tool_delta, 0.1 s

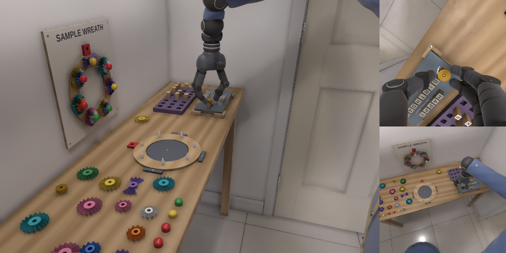R 78 405 1068, 0 100 0, -95 0 -31, 27, tips 0 -25 176, 15 24 178, -15 25 178. Base. Camera 478, 0 45 89, 100 0 0

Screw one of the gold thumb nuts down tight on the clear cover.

R499500500500500454501t500499500i500500500m500500500
